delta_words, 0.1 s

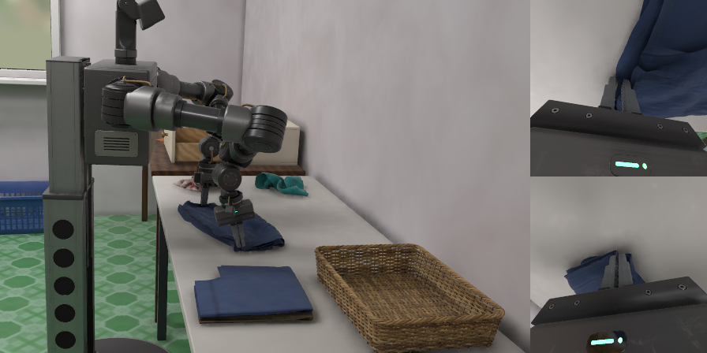R -35 636 1707, 24 97 5, -95 24 -21, 3. L -184 651 2127, -5 99 -10, 22 -9 -97, 12. Base. Camera 666, 1 24 97, 100 -6 0

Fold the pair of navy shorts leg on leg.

R right 0 open 1 L right 1 down 1 near 3 tipaway 0 close 4 B500500500
